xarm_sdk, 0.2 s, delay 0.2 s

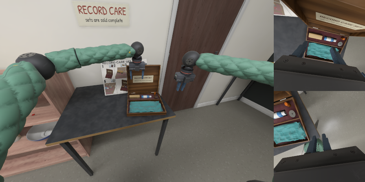R 628 -413 180, 6 0 -100, -13 -99 -1, 20. L 794 -135 215, 8 -1 -100, -12 -99 0, 77. Base. Camera 150 -20 530, 81 -15 -56, -18 -98 0
right.set_servo_cartesian([628.3, -412.7, 179.7, -179.7, -3.4, -7.4])
right.set_gripper_position(151)
left.set_servo_cartesian([793.6, -134.9, 214.6, 180.0, -4.9, -7.1])
left.set_gripper_position(595)
base.move(0.0, 0.0, 0.0)

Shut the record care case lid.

right.set_servo_cartesian([610.1, -447.9, 211.4, -179.8, -0.2, -7.4])
left.set_servo_cartesian([827.4, -176.3, 297.8, 180.3, 0.1, -7.2])
